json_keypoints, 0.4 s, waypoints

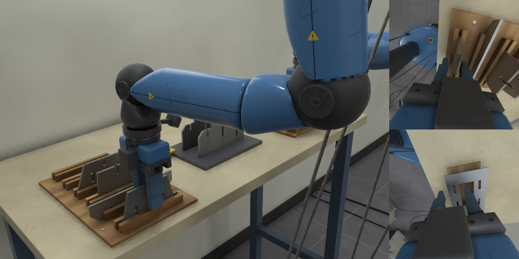R 359 -293 68, 0 0 -100, 100 0 0, 48. L 329 278 48, 0 0 -100, 100 0 0, 31. Base. Camera -211 631 438, 70 -62 -37, -68 -74 -4
{"right": {"points": [358.4, -293.0, 188.1, 324.6, -293.0, 68.0, 392.8, -292.9, 68.1]}, "left": {"points": [329.3, 277.7, 167.6, 354.6, 277.7, 47.5, 303.3, 277.6, 47.7]}, "base": [0.0, 0.0, 0.000]}

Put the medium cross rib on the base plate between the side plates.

{"right": {"points": [359.0, -292.5, 188.4, 325.2, -292.8, 68.4, 393.3, -292.8, 68.5]}, "left": {"points": [329.7, 278.1, 167.4, 339.4, 277.8, 47.4, 319.1, 277.7, 47.4]}, "base": [0.2, 0.1, 0.000]}
